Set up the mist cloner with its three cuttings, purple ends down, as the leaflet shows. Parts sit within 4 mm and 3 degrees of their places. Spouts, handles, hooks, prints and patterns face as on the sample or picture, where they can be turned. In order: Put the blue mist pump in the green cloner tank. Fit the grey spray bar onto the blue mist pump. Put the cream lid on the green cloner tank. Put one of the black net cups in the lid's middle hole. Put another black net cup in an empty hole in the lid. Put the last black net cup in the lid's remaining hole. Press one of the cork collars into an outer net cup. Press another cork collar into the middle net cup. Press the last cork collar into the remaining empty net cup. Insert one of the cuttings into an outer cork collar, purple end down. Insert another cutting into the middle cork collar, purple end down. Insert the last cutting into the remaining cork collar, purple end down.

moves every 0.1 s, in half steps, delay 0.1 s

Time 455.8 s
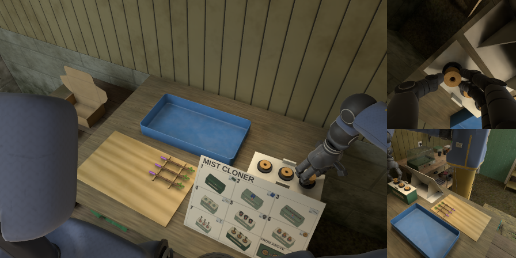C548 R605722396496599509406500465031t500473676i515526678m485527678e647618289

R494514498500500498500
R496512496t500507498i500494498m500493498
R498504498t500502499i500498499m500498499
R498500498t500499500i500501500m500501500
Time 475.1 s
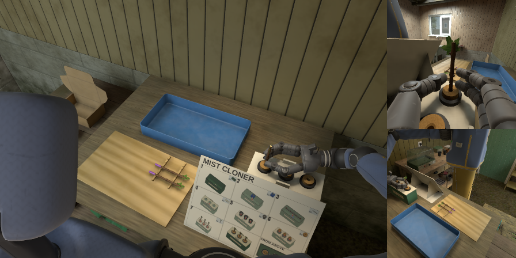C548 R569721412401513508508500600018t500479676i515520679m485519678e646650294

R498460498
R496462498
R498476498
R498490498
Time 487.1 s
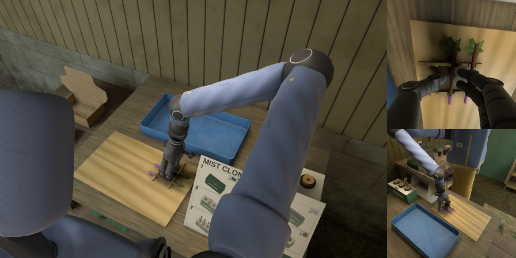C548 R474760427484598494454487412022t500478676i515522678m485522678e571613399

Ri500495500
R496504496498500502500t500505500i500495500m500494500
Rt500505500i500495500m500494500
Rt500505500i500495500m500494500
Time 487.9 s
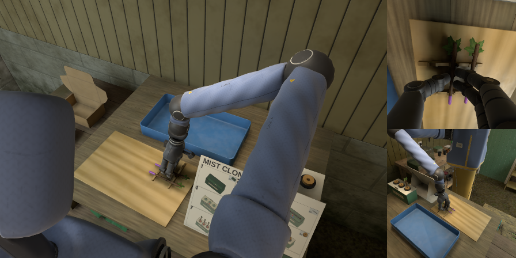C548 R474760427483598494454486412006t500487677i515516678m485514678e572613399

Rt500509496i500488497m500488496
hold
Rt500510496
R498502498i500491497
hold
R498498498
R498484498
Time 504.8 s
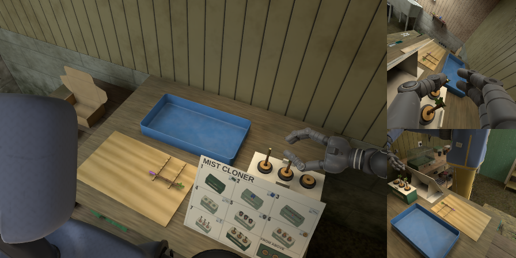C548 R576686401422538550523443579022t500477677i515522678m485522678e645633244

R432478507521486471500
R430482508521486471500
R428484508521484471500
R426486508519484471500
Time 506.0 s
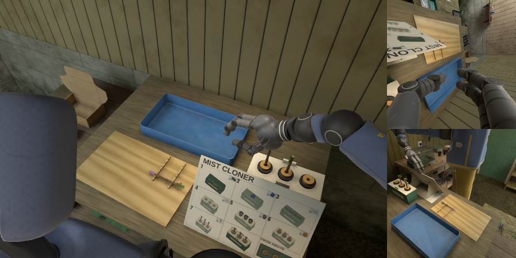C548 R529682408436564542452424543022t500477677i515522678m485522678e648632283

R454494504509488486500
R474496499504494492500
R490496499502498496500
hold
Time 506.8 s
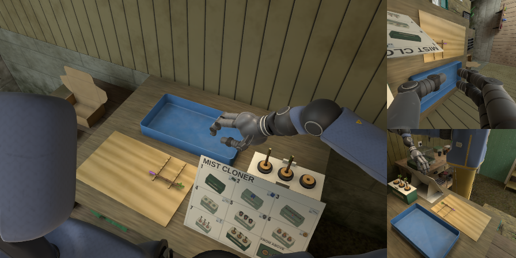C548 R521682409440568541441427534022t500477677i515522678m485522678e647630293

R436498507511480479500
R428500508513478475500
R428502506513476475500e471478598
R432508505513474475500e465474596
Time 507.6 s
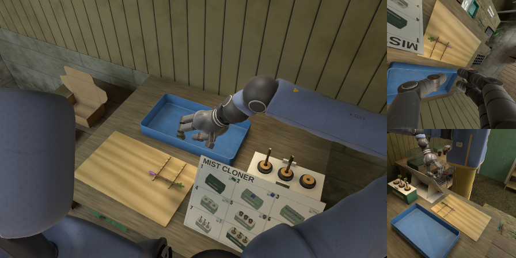C548 R493688413453581534413452494022t500477677i515522678m485522678e632622341

R448530505509474476500e454484578
R452536502509472476500e450486575
R456538504509472476500e452496571
R460542504507472478500e451500565
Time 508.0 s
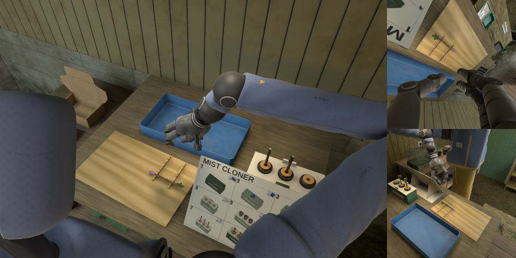C548 R484695414460586531409467475022t500477677i515522678m485522678e623619355

R464548502507470478500
R466552502507470478500
R470556502505470478500
R474562501505470478500
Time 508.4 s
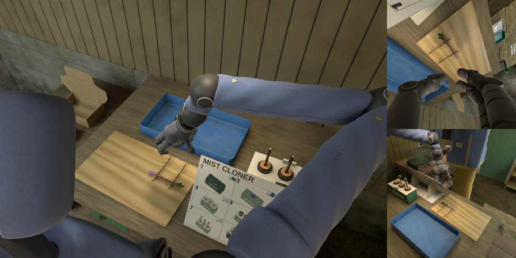C548 R477706416468591527413484453022t500477677i515522678m485522678e611619370

R476564501505470478500e450516549
R480566501503470480500e454518542
R480570499501470480500e456522540
R482570501501468480500
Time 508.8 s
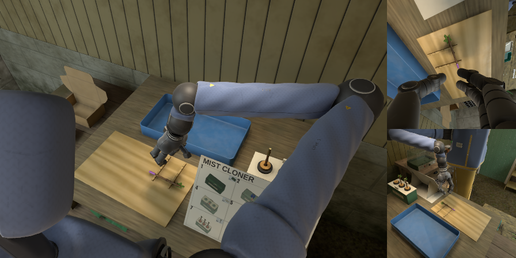C548 R472724416478595522427499431022t500477677i515522678m485522678e596624384

R482568501501468480500
R482566501501470482500
R482562499501472484500
R486544499501480488500
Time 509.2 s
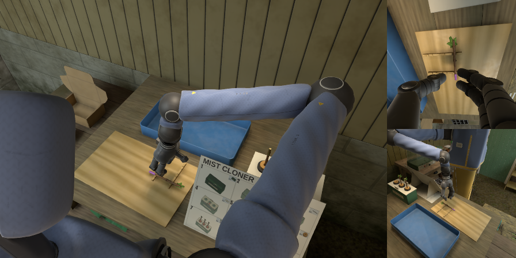C548 R470737417486597518444507418022t500477677i515522678m485522678e587629391

R492526498500488492500
R496512498500494496500
R498502498500498498500
hold
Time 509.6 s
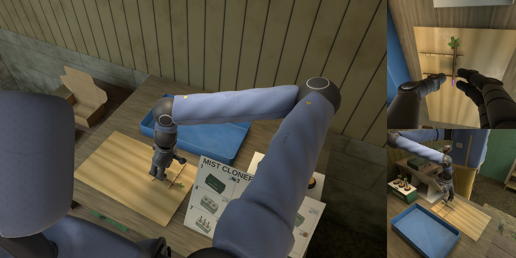C548 R468743417489598517451509413022t500477677i515522678m485522678e582632395

hold
R496510500498500500500
R496526500494498498500e498518504
R496542500490498499500e496528502
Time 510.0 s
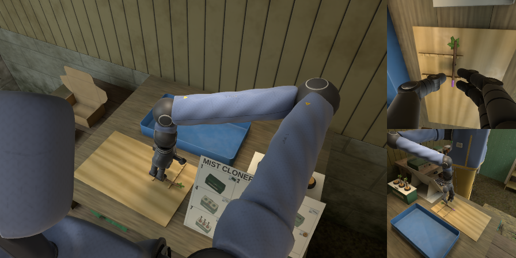C548 R468745417489598515452508413022t500477677i515522678m485522678e581633395

R494552500488498499500e496538502
R496552498490500501500e496536500
R498544498494500500500
R498532498496500500500
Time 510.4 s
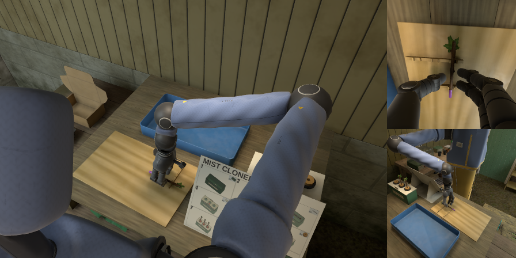C548 R468757417490599507453501412022t500477677i515522678m485522678e579640397

R498522498
R498510498
hold
Rt500505500i500495500m500494500
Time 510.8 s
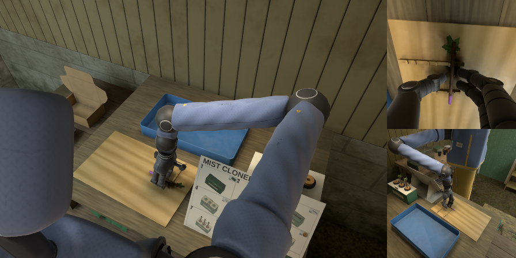C548 R468760417489599505453500412022t500477677i515521678m485522678e578643397

hold
Rt500505500
Rt500505500i500495500m500494500
Rt500505500m500494500
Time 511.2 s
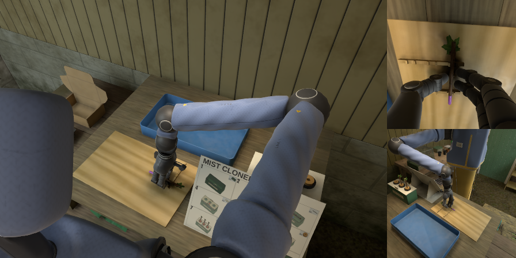C548 R468760417489599505453500412013t500482677i515518678m485516678e578643397

Rt500505500i500496500m500494500
Rt500505500i500496501m500498500
Rt500500499i500496500m500499499
Rt500500499i500495500
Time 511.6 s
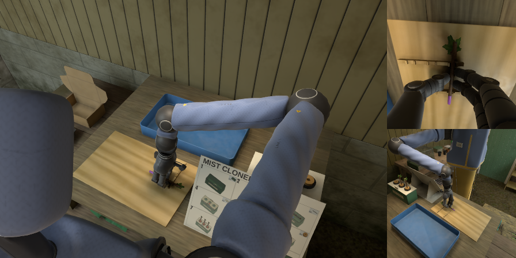C548 R468760417489599505453500412005t500486677i515515678m485513679e578643397

Rt500506498i500498499m500494498
Rt500511496i500496498m500491497
Rt500515494i500494497m500489496
Ri500493497
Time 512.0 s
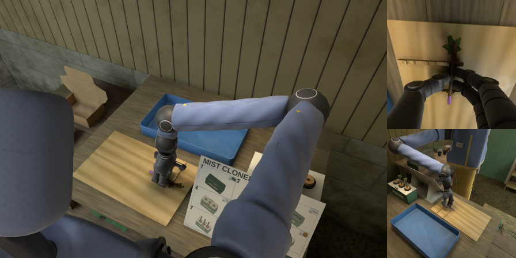C548 R468760417489599505453500412004t500487677i515514677m485512678e578643397

hold
Rt500512495
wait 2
R498484498
R498464498
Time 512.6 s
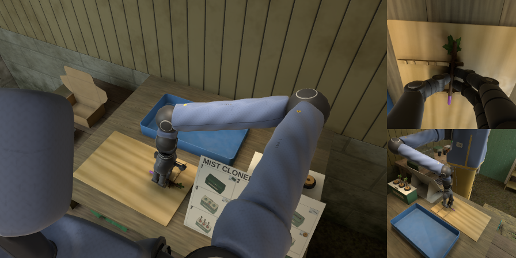C548 R468759417489599506453500412003t500487676i515514677m485512678e578642397

R500444498500504500500
R502430498502510504500
R506422496502520508500e539462478
R510420493501528512500e553464469
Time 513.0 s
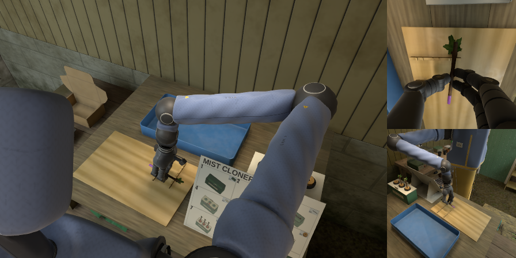C548 R469745417487599508445499416003t500487676i515514677m485512678e583634394

R512418497501532514500
R512418497501532516500
R512420495501532516500
R512420495499532516500e556472455
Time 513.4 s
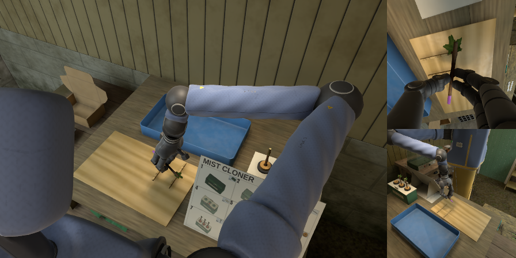C548 R472727416478597513427493432003t500487676i515514677m485512678e595628386

R512420495497530516500e556470453
R512420495497530518500e555476449
R512420497497530518500
R512422495497530518500
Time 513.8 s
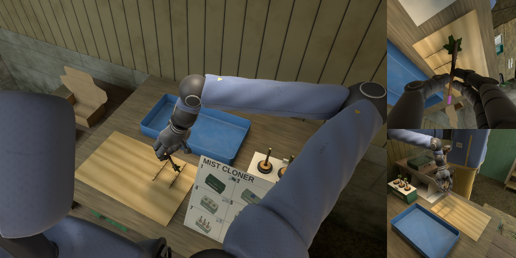C548 R475710416469593518415481451003t500487676i515514677m485512678e605621376

R514424495497530518500
R516424495495530518500
R520430495493530520500
R524436495493530520500e555492433
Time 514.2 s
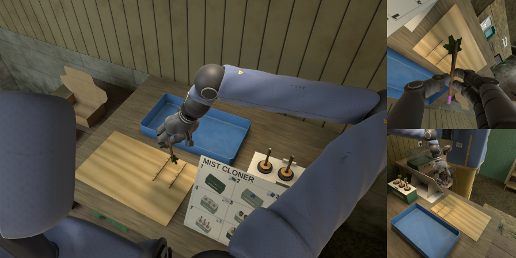C548 R479694415461589523409467473003t500487676i515514677m485512678e615618365

R528440495493528520500
R532442492493528520500
R536450492493528520500
R540456492491526522500
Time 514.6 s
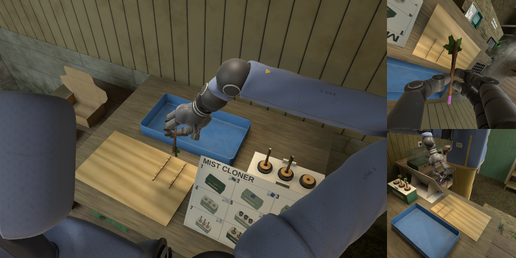C548 R486682414454584529412453495003t500487676i515514677m485512678e626617350

R544462490491526522500
R550464489489526523500
R554468491489526523500e551520397
R556474491489526523500e549522393
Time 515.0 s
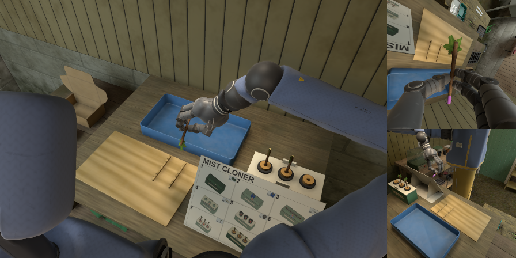C548 R498674412446577533423439516003t500487676i515514677m485512678e636621330

R556480489489524521500e545524396
R554486489491520520500e535526398
R542492492493514516500
R526494495495510510500
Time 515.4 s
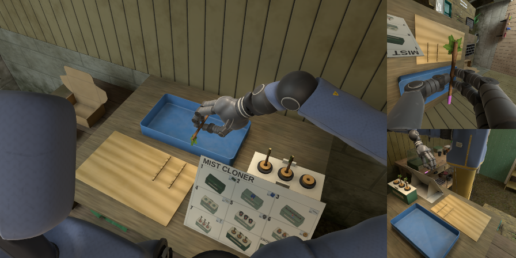C548 R508671410441572536435431531003t500487676i515514677m485512678e642624315

R510496497
hold
hold
hold
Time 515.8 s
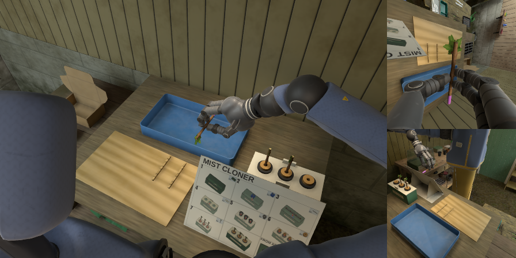C548 R511671410440571537438429534003t500487676i515514677m485512678e644626308

hold
R498498496
hold
hold
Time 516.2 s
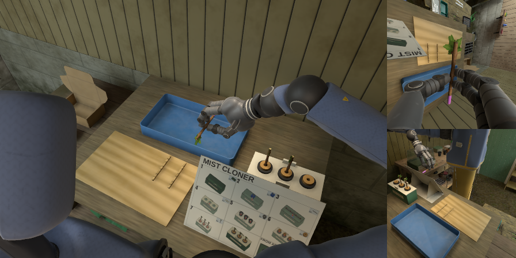C548 R511671410440571537438429534003t500487676i515514677m485512678e644626308

R510498495498504504500
R528496493495510510500
R551496487491514516500
R569498486489518521500
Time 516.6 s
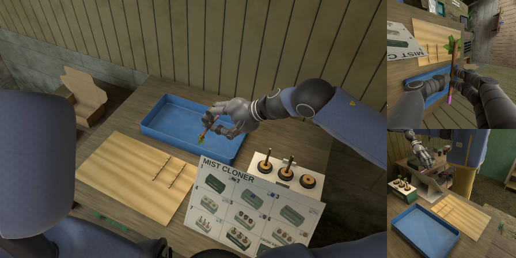C548 R515671409438568538444427539003t500487676i515514677m485512678e645627303

R579500486485522525500
R579500486483522527500
R579500486483522527500
R581500486483520527500
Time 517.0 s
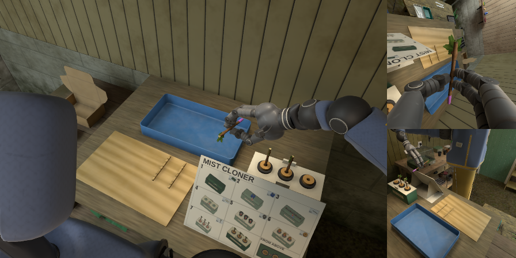C548 R533671406432561541466424555003t500487676i515514677m485512678e648631280

R581498486483520529500
R583498486483520529500
R583500486483518527500
R581500486481516527500e493504432
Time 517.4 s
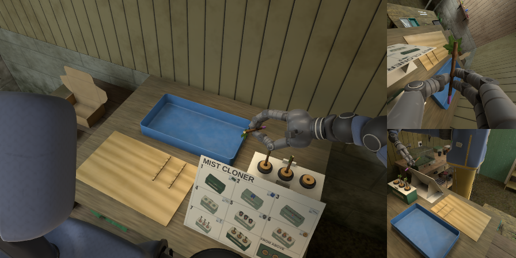C548 R554671403426549545494428569003t500487676i515514677m485512678e647631255

R579502486479516529500e491506440
R579502486481516529500
R577504486481516529500
R575510486479514529500
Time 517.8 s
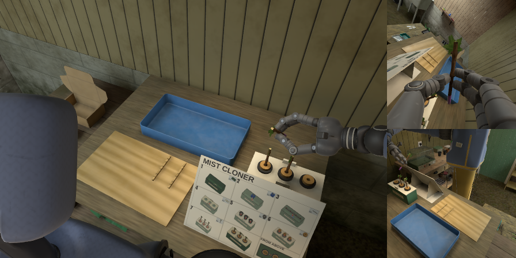C548 R570671400422541548515439578003t500487676i515514677m485512678e645632246

R573512488479512529500
R571518488479512529500
R568524489479512529500
R563528487479510529500
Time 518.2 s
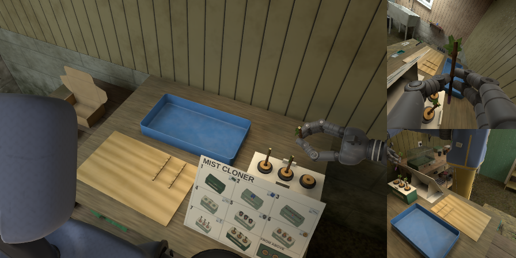C548 R589676398418529550537460584003t500487676i515514677m485512678e643631238

R558540489480510531500
R550552489480508531500
R544562492479508529500
R538570494479506529500i500492497m500489496
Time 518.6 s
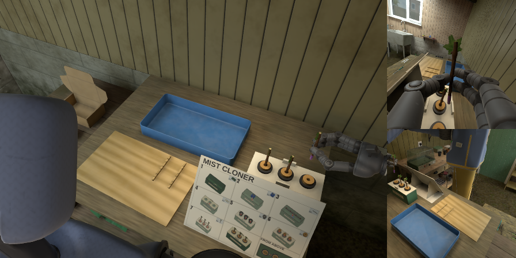C548 R601687396416518551549484586003t500487676i515514677m485512678e643632239

R528572493483504523500
R518570493489504517500
R508556496494502508500
R500538498
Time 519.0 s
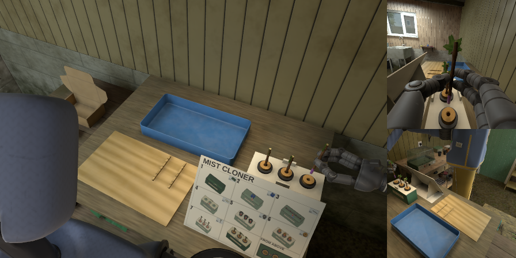C548 R606702395415511552552499586003t500487676i515514677m485512678e645635245

R496520498
R496506498500502500500
hold
hold
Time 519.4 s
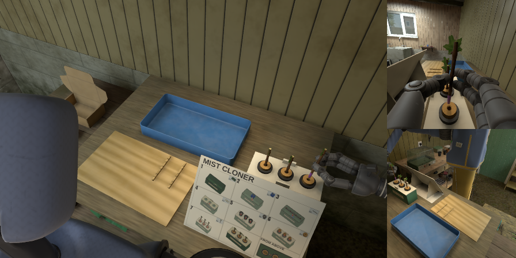C548 R606705395415511552552500585003t500487676i515514677m485512678e645635246

hold
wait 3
R496494500
hold
hold
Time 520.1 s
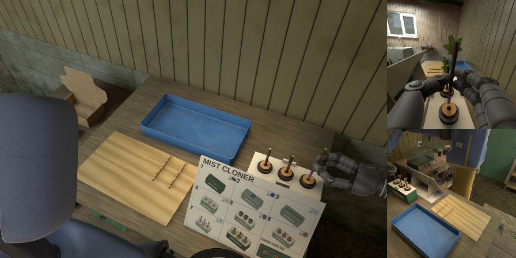C548 R606705395415511552553500585003t500487676i515514677m485512678e645635246

hold
R498504498502500496500
R496512496504498492500
R496516496504498492500
R498514498
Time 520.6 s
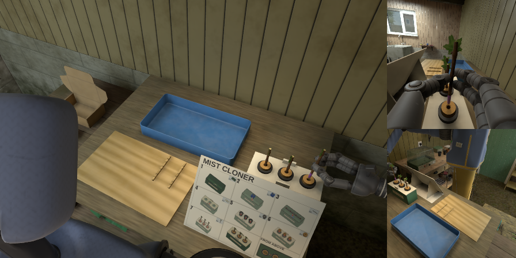C548 R605707395415513552552496586003t500487676i515514677m485512678e645635247

R498512498
R496514498500500498500
R496522498
R498530498
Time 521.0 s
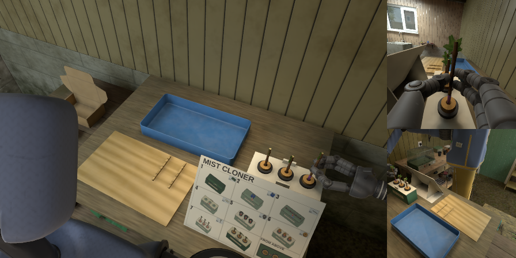C548 R605711395415514552551495586003t500487676i515514677m485512678e646635249

R498534496
R496536496
R496532498
R496528496
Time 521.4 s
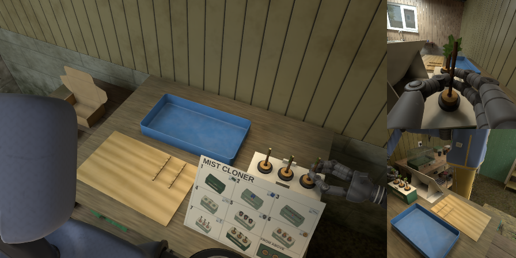C548 R605718395416514552551495586003t500487676i515514677m485512679e646636252

R496516496
hold
R498500498
hold
